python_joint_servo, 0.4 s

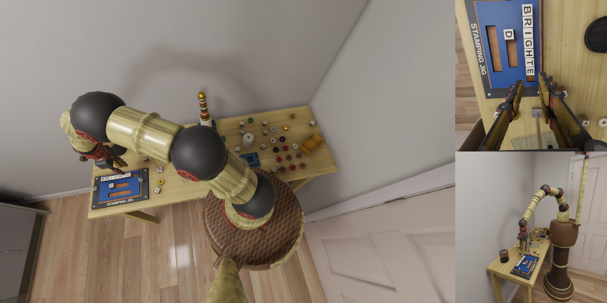R joints -18 38 37 67 -1 37 150, 655 203 137, 0 -1 -100, 75 -66 1, 29. Torso joints 544. Camera 21 147 1067, 26 -34 -90, -79 -62 1
arm.servo_j([-0.317, 0.662, 0.649, 1.177, -0.018, 0.647, 2.619])
arm.gripper.move(0.029)
torso.move(0.544)

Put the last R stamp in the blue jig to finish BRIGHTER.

arm.servo_j([-0.279, 0.451, 0.643, 1.324, -0.010, 0.727, 2.531])
